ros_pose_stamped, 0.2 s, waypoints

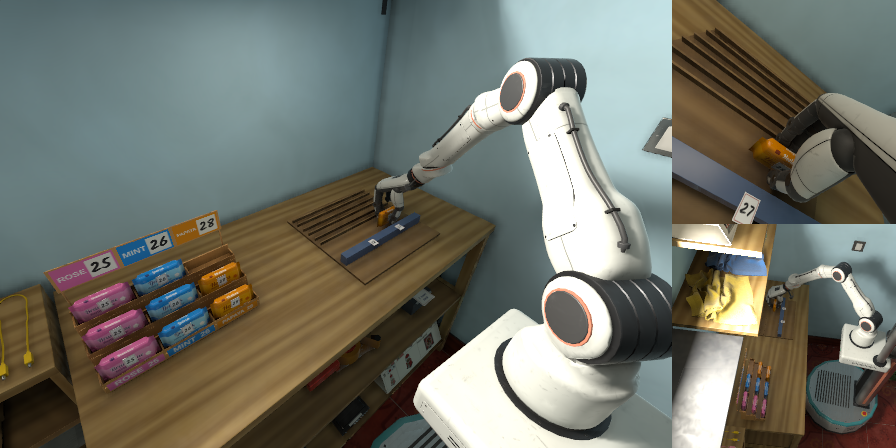R 713 -249 851, 0 0 -100, 99 13 0, 20, tips 21 37 177, 34 79 178, 9 79 178, -14 57 85, -30 57 77. Base. Camera 56 459 1493, 65 -48 -59, -57 -82 4
pose: {position: {x: 0.7135, y: -0.2491, z: 0.8505}, orientation: {x: 0.659, y: 0.752, z: -0.002, w: 0.002}}
gripper: {position: 0.0203}
thumb: {thumb_x: 0.0215, thumb_y: 0.0373, thumb_z: 0.1772}
index: {index_x: 0.0340, index_y: 0.0793, index_z: 0.1781}
middle: {middle_x: 0.0089, middle_y: 0.0786, middle_z: 0.1784}
ring: {ring_x: -0.0135, ring_y: 0.0575, ring_z: 0.0846}
little: {little_x: -0.0300, little_y: 0.0572, little_z: 0.0768}
base: {forward: 0.0000, left: 0.0000, turn_left: 0.000}

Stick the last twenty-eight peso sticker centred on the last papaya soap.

pose: {position: {x: 0.7114, y: -0.2498, z: 0.8533}, orientation: {x: 0.658, y: 0.753, z: -0.001, w: 0.002}}
gripper: {position: 0.0241}
thumb: {thumb_x: 0.0214, thumb_y: 0.0353, thumb_z: 0.1772}
index: {index_x: 0.0340, index_y: 0.0823, index_z: 0.1781}
middle: {middle_x: 0.0089, middle_y: 0.0816, middle_z: 0.1784}
ring: {ring_x: -0.0136, ring_y: 0.0576, ring_z: 0.0846}
little: {little_x: -0.0293, little_y: 0.0573, little_z: 0.0772}
base: {forward: 0.0000, left: -0.0001, turn_left: 0.000}
